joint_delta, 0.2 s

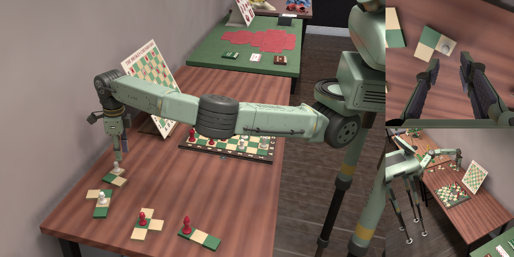R joints -37 104 100 66 72 87 -40, 860 46 85, -1 -1 -100, 22 -97 1, 35. Torso joints 618. Base. Camera 432 868 731, 18 -83 -53, -98 -22 1

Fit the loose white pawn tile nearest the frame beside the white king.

R506495507477505498497500
